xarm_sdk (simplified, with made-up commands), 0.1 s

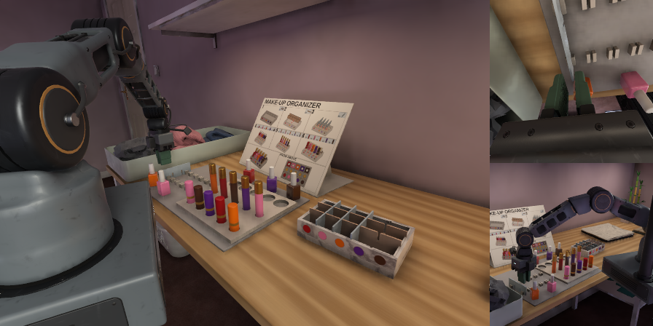R 235 564 83, 0 -1 -100, 34 -94 1, 14. Base. Camera 196 -352 358, 34 88 -33, 93 -38 -5
arm.set_servo_cartesian([235.3, 563.8, 82.8, 179.7, 0.1, 19.7])
arm.set_gripper_position(125)
base.move(0.0, 0.0, 0.0)

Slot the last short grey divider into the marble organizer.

arm.set_servo_cartesian([236.2, 564.2, 74.7, 180.0, 0.1, 19.7])
